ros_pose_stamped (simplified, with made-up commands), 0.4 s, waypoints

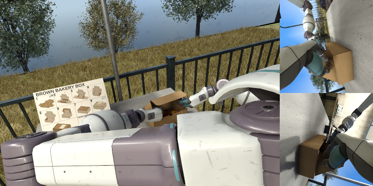R 709 -86 115, 83 40 -39, -41 91 5, 1, tips 20 37 153, 31 59 154, 6 56 152. L 708 100 113, 83 -38 -40, 41 91 -2, 1, tips 19 -36 152, 29 -58 153, 6 -56 152. Base. Camera -52 454 722, 82 -30 -49, -40 -91 -10
right_pose: {position: {x: 0.7091, y: -0.0857, z: 0.1152}, orientation: {x: -0.164, y: 0.817, z: 0.136, w: 0.535}}
right_gripper: {position: 0.0008}
right_thumb: {thumb_x: 0.0202, thumb_y: 0.0367, thumb_z: 0.1528}
right_index: {index_x: 0.0306, index_y: 0.0594, index_z: 0.1538}
right_middle: {middle_x: 0.0060, middle_y: 0.0563, middle_z: 0.1524}
left_pose: {position: {x: 0.7077, y: 0.0998, z: 0.1130}, orientation: {x: 0.168, y: 0.819, z: -0.125, w: 0.535}}
left_gripper: {position: 0.0009}
left_thumb: {thumb_x: 0.0188, thumb_y: -0.0355, thumb_z: 0.1524}
left_index: {index_x: 0.0295, index_y: -0.0577, index_z: 0.1532}
left_middle: {middle_x: 0.0063, middle_y: -0.0559, middle_z: 0.1521}
base: {forward: 0.0000, left: 0.0000, turn_left: 0.000}

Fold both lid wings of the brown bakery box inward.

right_pose: {position: {x: 0.7096, y: -0.0838, z: 0.1124}, orientation: {x: -0.168, y: 0.819, z: 0.139, w: 0.531}}
right_thumb: {thumb_x: 0.0201, thumb_y: 0.0353, thumb_z: 0.1523}
right_index: {index_x: 0.0302, index_y: 0.0604, index_z: 0.1541}
right_middle: {middle_x: 0.0060, middle_y: 0.0578, middle_z: 0.1524}
left_pose: {position: {x: 0.7074, y: 0.0977, z: 0.1111}, orientation: {x: 0.170, y: 0.820, z: -0.129, w: 0.530}}
left_gripper: {position: 0.0000}
left_thumb: {thumb_x: 0.0276, thumb_y: -0.0488, thumb_z: 0.1493}
left_index: {index_x: 0.0287, index_y: -0.0486, index_z: 0.1494}
left_middle: {middle_x: 0.0064, middle_y: -0.0562, middle_z: 0.1523}
base: {forward: 0.0000, left: 0.0002, turn_left: 0.000}
